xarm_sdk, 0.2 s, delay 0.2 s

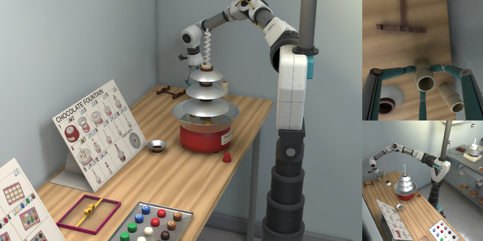R 418 -718 41, -16 -12 -98, -80 -57 20, 39, tips 0 -25 198, 23 13 199, -22 13 199. Base. Camera 104 1888 1078, 14 -90 -42, -99 -16 0
arm.set_servo_cartesian([418.4, -718.3, 41.4, 168.6, 0.0, -54.3])
arm.set_gripper_position(191)
arm.move_thumb(0.0, -25.4, 198.4)
arm.move_index(23.2, 13.3, 198.9)
arm.move_middle(-22.4, 13.4, 198.7)
base.move(0.0, 0.0, 0.0)

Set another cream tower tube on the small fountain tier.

arm.set_servo_cartesian([417.9, -718.3, 50.3, 168.6, 0.0, -54.3])
arm.set_gripper_position(118)
arm.move_thumb(0.0, -7.3, 193.0)
arm.move_index(-1.3, -0.5, 190.3)
arm.move_middle(1.0, -0.6, 190.0)
base.move(0.0, 0.1, 0.0)
